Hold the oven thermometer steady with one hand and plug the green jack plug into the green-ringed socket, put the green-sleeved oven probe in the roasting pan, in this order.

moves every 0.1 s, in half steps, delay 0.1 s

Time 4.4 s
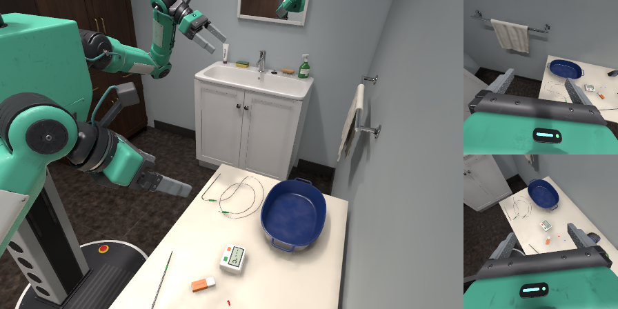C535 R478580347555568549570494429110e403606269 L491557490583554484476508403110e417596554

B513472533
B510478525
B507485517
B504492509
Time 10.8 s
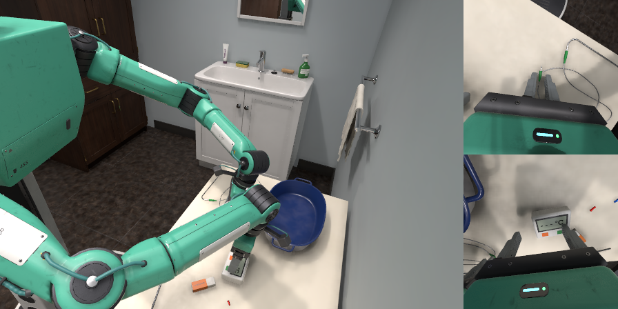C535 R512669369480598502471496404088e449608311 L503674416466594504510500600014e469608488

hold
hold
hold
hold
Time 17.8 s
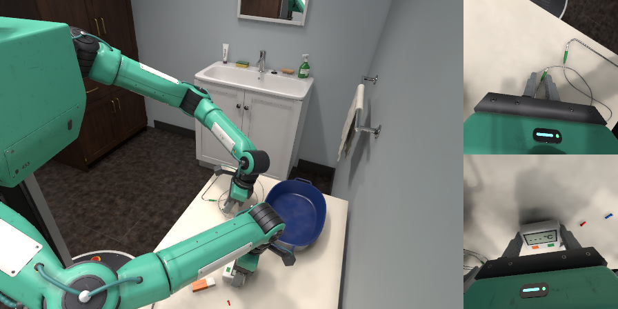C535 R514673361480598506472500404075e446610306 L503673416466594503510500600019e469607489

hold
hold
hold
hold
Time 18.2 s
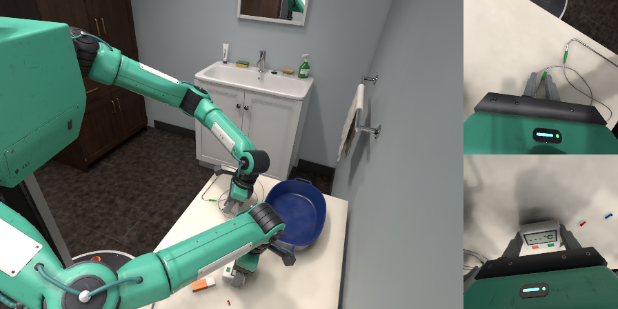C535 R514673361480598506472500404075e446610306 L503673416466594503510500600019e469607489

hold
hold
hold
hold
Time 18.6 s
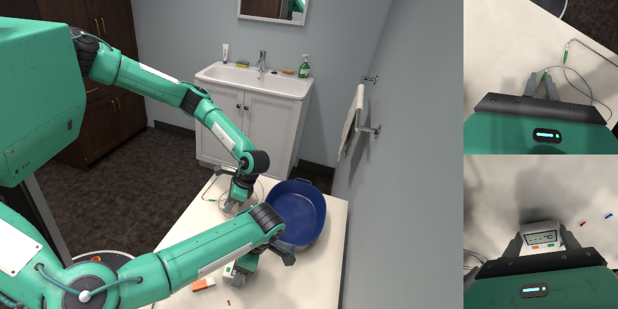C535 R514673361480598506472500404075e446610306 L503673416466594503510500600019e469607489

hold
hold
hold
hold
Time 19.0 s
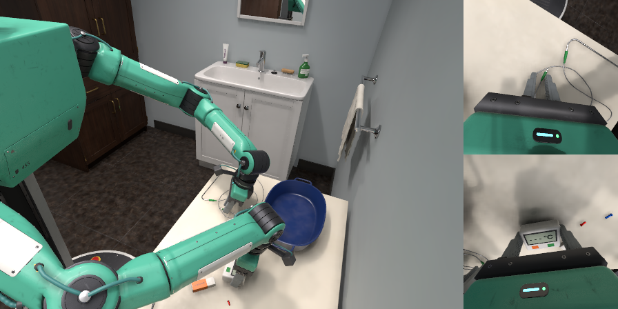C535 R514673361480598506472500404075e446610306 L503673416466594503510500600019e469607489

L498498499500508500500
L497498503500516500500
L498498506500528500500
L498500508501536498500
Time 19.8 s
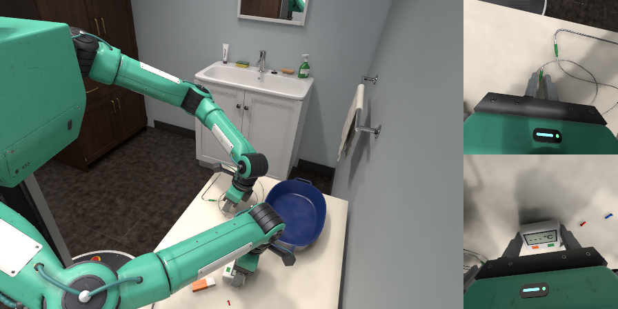C535 R514673361480598506472500404075e446610306 L503674417469594514541500591015e471605487

L498510501
hold
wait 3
L498500499
L498502499
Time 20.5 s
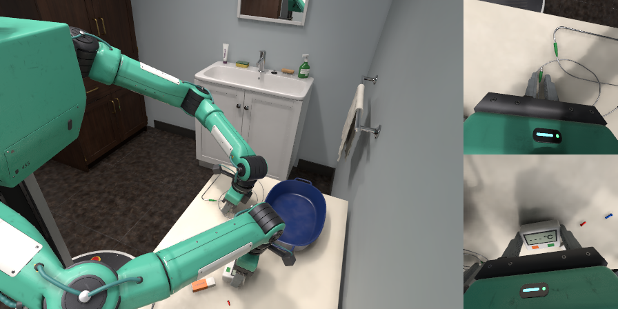C535 R514673361480598506472500404075e446610306 L503676418469594514541500591015e471606487

L498504499
L498504499
hold
L498502499
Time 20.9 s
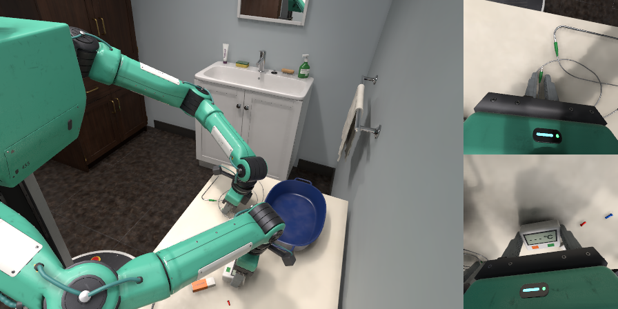C535 R514673361480598506472500404075e446610306 L503677418469594514541500591015e470606487

L498504499
L498498499
hold
hold
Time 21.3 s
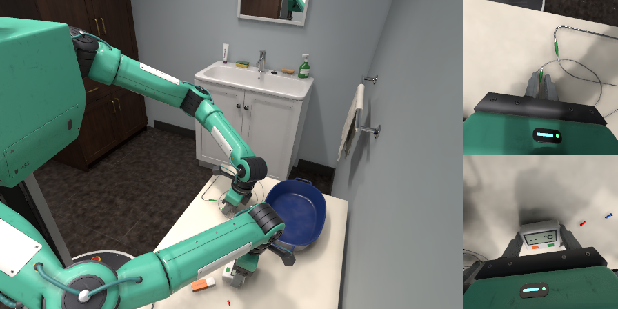C535 R514673361480598506472500404075e446610306 L503677417469594514542500591015e471606487

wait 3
L496498501
L496498501500500500485
hold
hold
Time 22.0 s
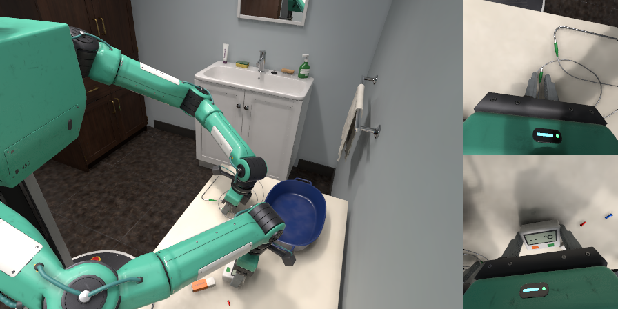C535 R514673361480598506472500404075e446610306 L503677418469594514541500591015e470606487

hold
hold
hold
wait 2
L498482499
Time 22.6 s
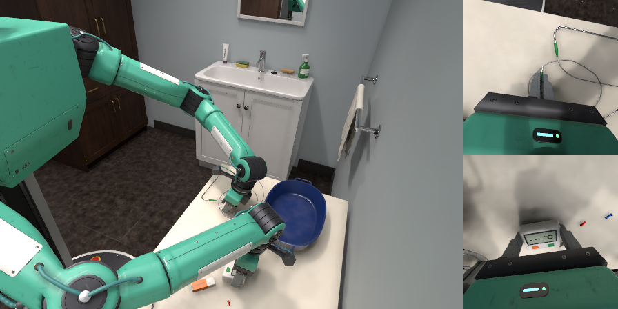C535 R514673361480598506472500404075e446610306 L503677418469594514541500591005e470606487

L496464499
L493450494500496500500
L489448486502488501500
L487460480506470500500
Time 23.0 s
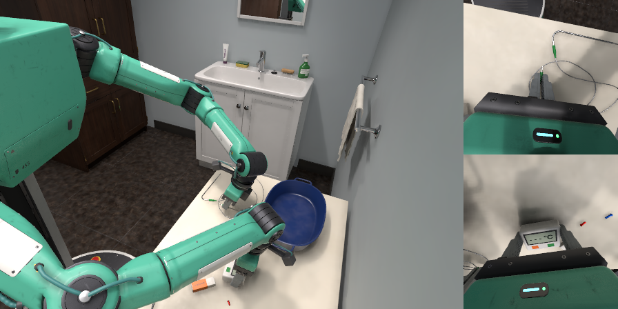C535 R514673361480598506472500404075e446610306 L502670417469594513539500592005e471603488

L486474477510452501500
L483486474512444501500
L482488470513440500500
L480490467513440499500
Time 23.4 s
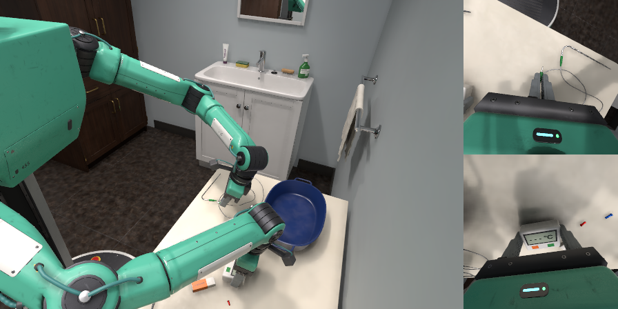C535 R514673361480598506472500404075e446610306 L500665412465593509506493600005e471605487

L480492467511440499500
L480494467510438501500
L480494467510438503500
L480494467508440507500e489526488
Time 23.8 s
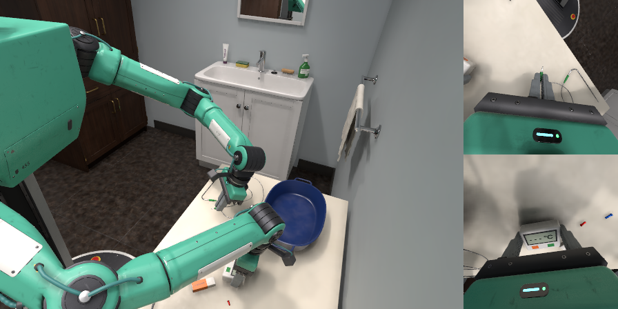C535 R514673361480598506472500404075e446610306 L496663405462593500462485591005e470608486

L478496467508440509500
L479496465508438509500
L481496465508438509500
L481498465510440509500
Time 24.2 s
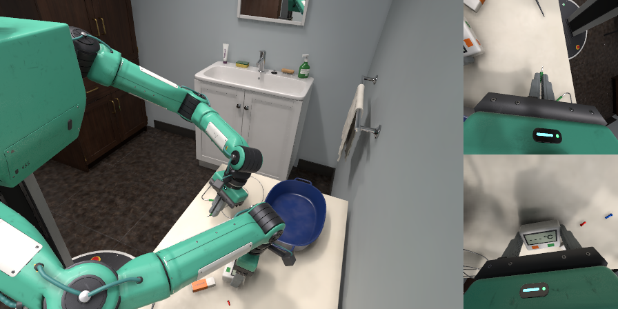C535 R514673361480598506472500404075e446610306 L492663398460591488428477565005e467613485

L481498465508440509500
L483498466505438510500
L483500466503438511500
L483500464501440511500
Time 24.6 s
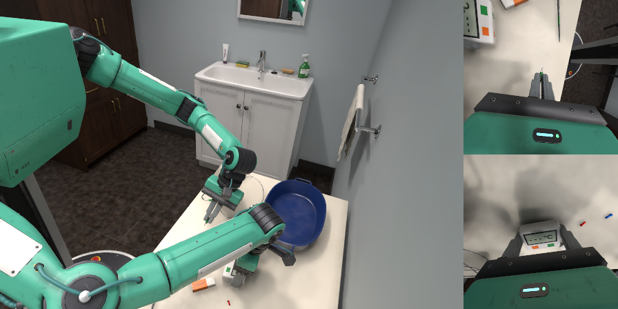C535 R514673361480598506472500404075e446610306 L489663391462589475409468527005e464617486

L483500464499440510500
L483500466499438512500
L483502466499438512500e470534504
L485502465499440512500e468534501
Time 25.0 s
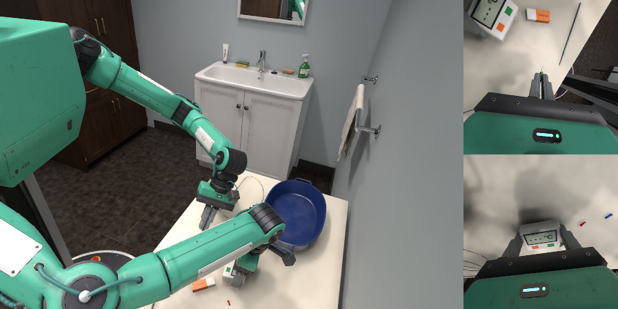C535 R514673361480598506472500404075e446610306 L486663383469586459409460485005e458623488

L485502465499440510500e469532499
L487504465495438509500
L487504465491438508500
L489504466491440508500
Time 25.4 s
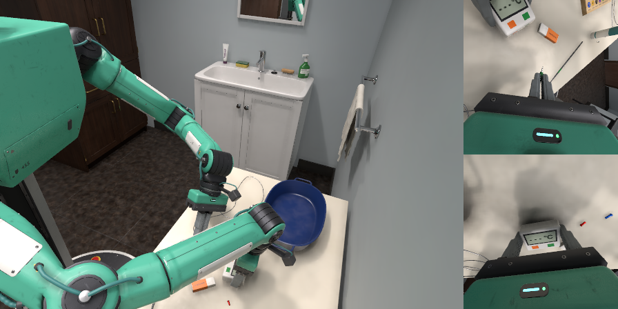C535 R514673361480598506472500404075e446610306 L483664376484583446428453449004e450630489

L491506468491440508500
L496508470491438508500
L502508471492440506500
L507510475493450504500
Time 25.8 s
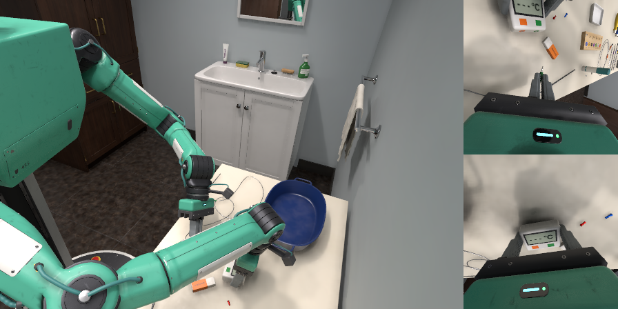C535 R514673361480598506472500404075e446610306 L482666369505579438459446427004e441639486

L515514477494464505500
L527518479497480503500
L535522479
L538522484
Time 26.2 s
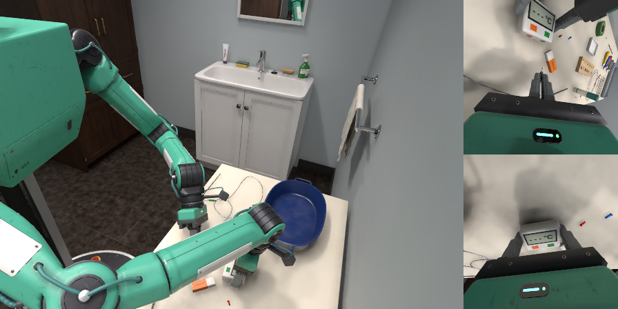C535 R514673361480598506472500404075e447610306 L487669365517577438477442422004e438642481

L531516488
L518508495
hold
hold
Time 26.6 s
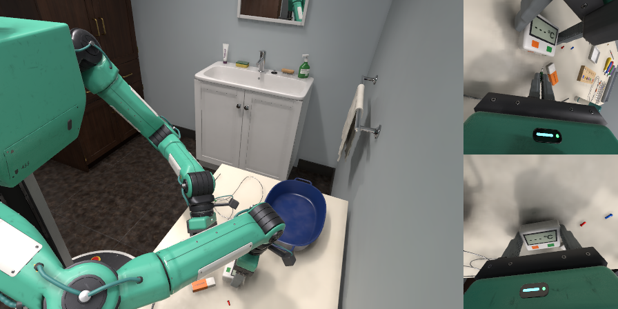C535 R514673361480598506472500404075e447610306 L492673363517577438477442422004e440642478

hold
L498498499
L501500496
L504502495
L506502493
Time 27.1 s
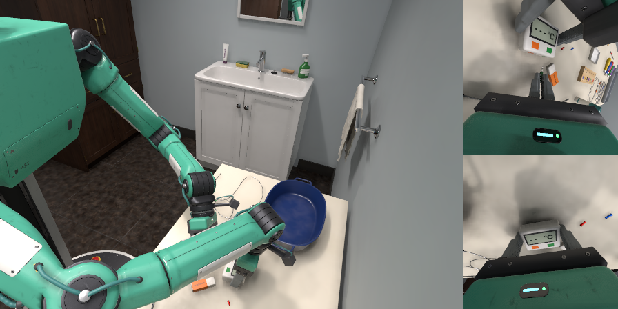C535 R514673361480598506472500404075e446610306 L493673362517577438477442422004e440642477

L506500493
L506502493
L506502495
L506502495
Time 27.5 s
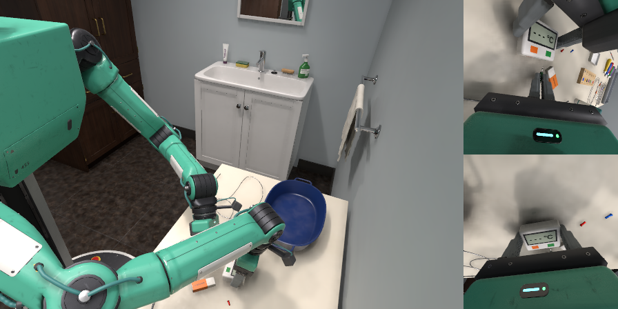C535 R514673361480598506472500404075e446610306 L494674361517577438477442422004e441642476

L506500495
L506500495
L506500495
L507500496
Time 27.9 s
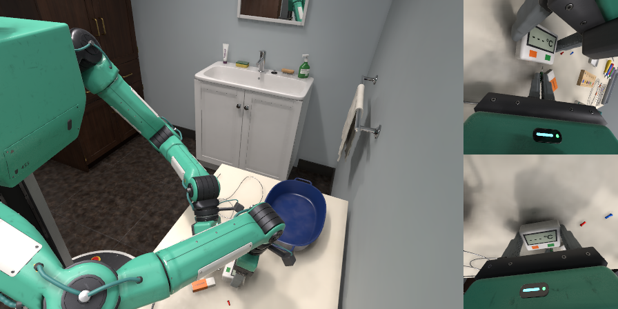C535 R514673361480598506472500404075e446610306 L496674360517577438477442422004e442641475

L507498498
L507496498
L509496496
L509498496
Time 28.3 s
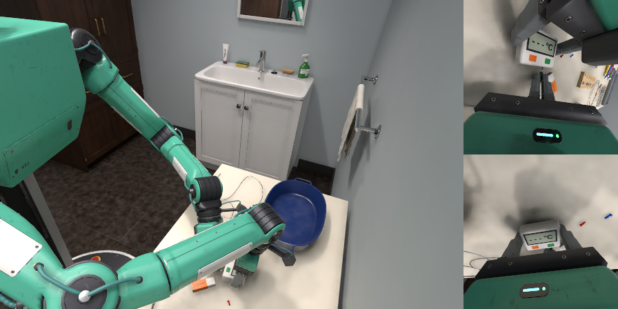C535 R514673361480598506472500404075e447610306 L498674359517577439477442422004e443641474

L511498497499498498500
L512498495
L514498496
L516498496
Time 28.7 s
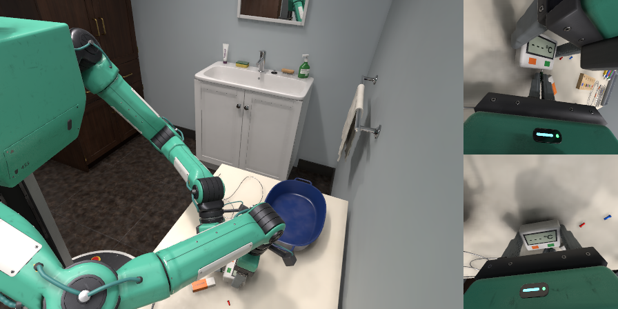C535 R514673360481598506473500404075e447609306 L499674359517577438477442422004e443641473

L516498496
L513498498
hold
hold
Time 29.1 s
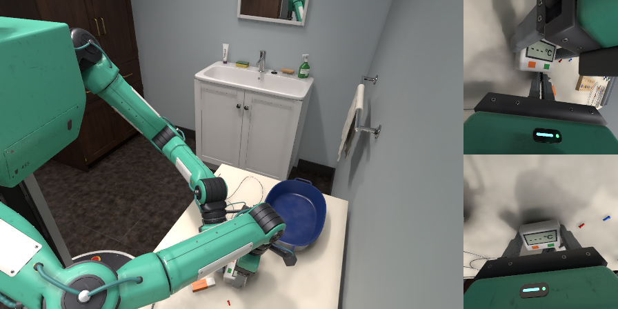C535 R515673360481598506473500404075e447609306 L501674358516577438477442422004e444640472

L502498501
L498498501
L493498502
L491498502
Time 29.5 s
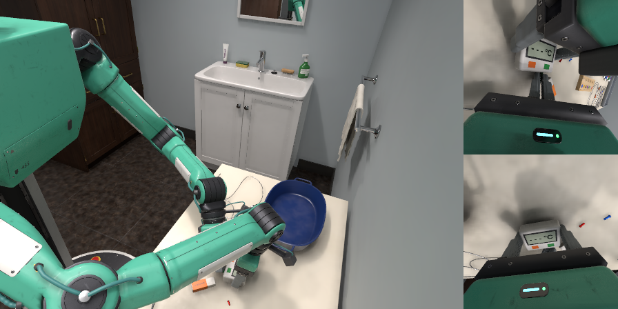C535 R514673360480598506473500404075e447610306 L500674359517577438477442422004e443641473

L493498502
hold
hold
hold
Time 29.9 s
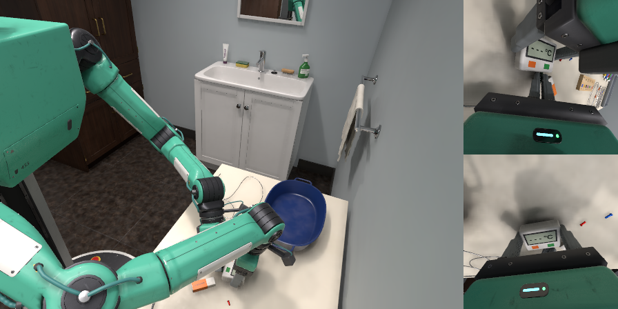C535 R513673361480598506473500404075e446610306 L500674359518577438477442422004e443641473

R498498499500500500514 L499498498500500500514
R498498499500500500513 L499498498500500500511
hold
hold
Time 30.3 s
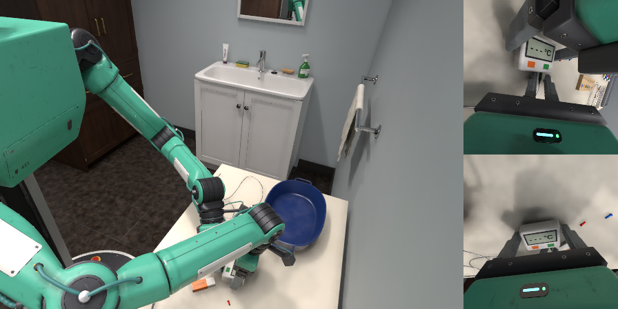C535 R514674361480598506473500404088e446610306 L500674359518577438477442422015e443641473

R498496499 L497496503
R498482499 L487488509
R498466499 L477478516
R496446499 L467466526
R492432498501500498500 L462458539502500499507
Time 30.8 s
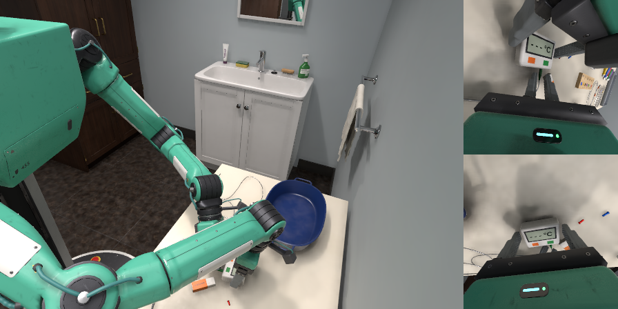C535 R514669361480598506472500404088e447608304 L497671361518577438477442422015e442641477

R486426492498498491500 L464458560510496495500
R475432485499494483500 L471464579519492491508
R456440473496490470500 L478468598525490486500
R440444462494486455500 L482472613529488486500
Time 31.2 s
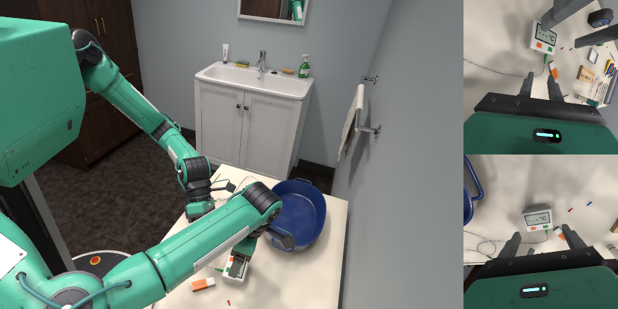C535 R510655358489599505475502403088e443605292 L490663375524581446478451416030e439639489

R431448457494482448500 L483478622532486484500
R427448456492482448500 L485484625534486485500
R425448457492482448500 L486494627533486487500
R426448460494482448500 L487502625531486486500
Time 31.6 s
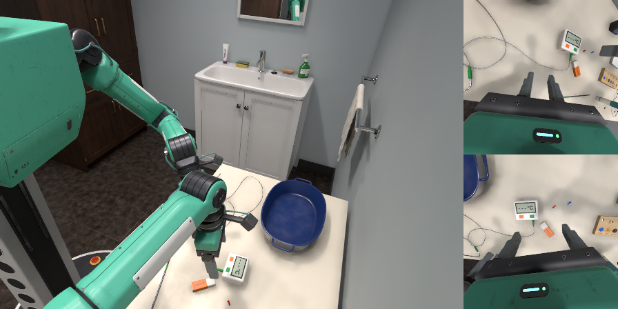C535 R496644349526597500488504401088e428603269 L487658400538587467482473406030e435632505

R430448461496484449500 L484506620533484487500
R435452467494484455500 L485508608531486488500
R450462473495488465500 L488508584524490490500
R466474482497492476500 L493506558516494494500
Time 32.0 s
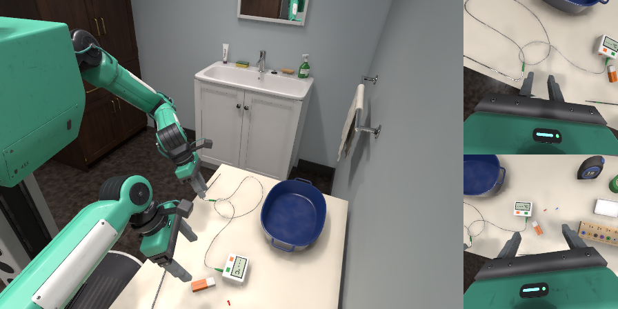C535 R482633342558581502501501400088e411600255 L484660424548587490490494401030e429626518

R484488491498496487500 L498502529509496498500
R494496498
R498500499500500500500 L499500502
hold
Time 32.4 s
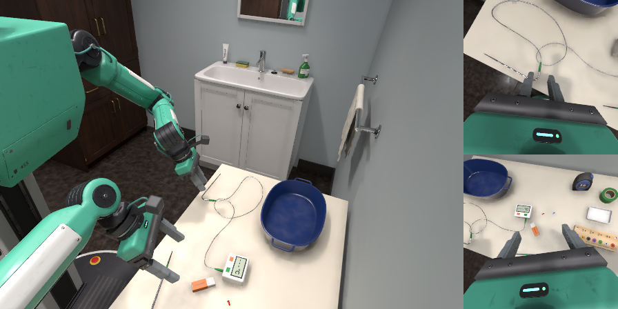C535 R479631340564576502504500400088e408600253 L484660429549587496492500400030e429625519

hold
hold
L504508499501500498497
L513518499501500498491
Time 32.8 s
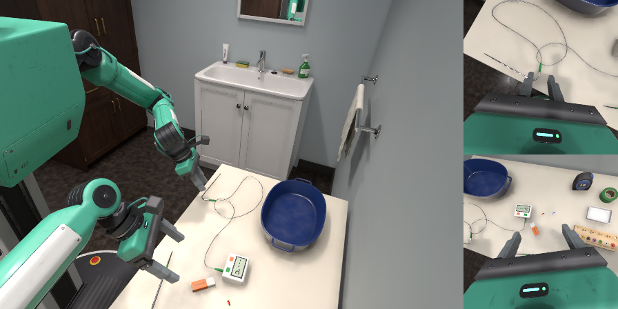C535 R479631340564577502504500400088e408600253 L484660429549587496492500400030e428626519

L520530497501502498500
L526538497e511496497
L523540498e521488500
L519534499e522482502
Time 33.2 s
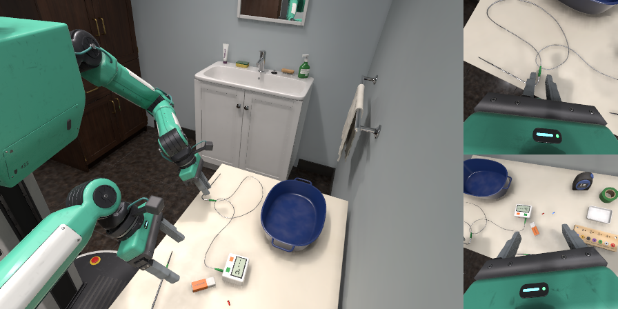C535 R479631340564577502504500400088e408600253 L489668429550586496491501400021e430625519

L511530499e518486501
L508522500e516488501
L502510499e510494501
L500502500
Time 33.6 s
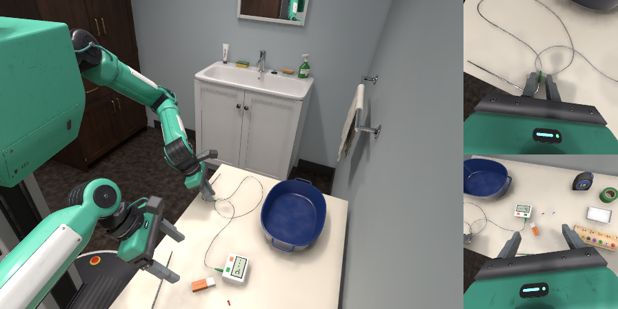C535 R479631340564577502504500400088e408600253 L492674429550586496491501400021e433622519

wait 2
L498498499
L498500499
L496504499e508492502
L496506499e512488503
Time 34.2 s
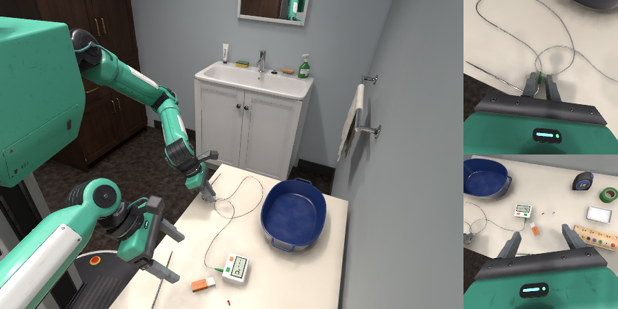C535 R479631340564577502504500400088e408600253 L492674429550586496491500400021e434622519

L498506501e512490501
L498506501e508494502
L499506502e508494500
L500504500e510492501
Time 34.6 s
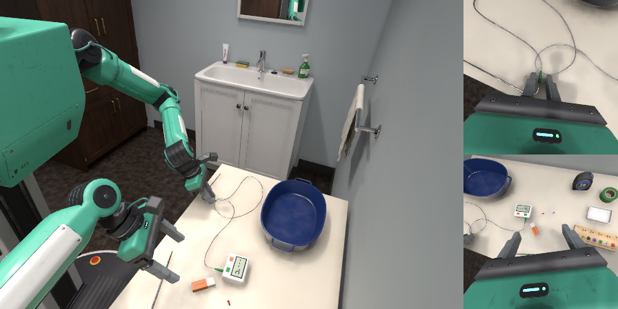C535 R479631340564577502504500400088e408600253 L491676429550586496491500400021e436620519

L498506499e510492501
L498498499e499504498
hold
hold
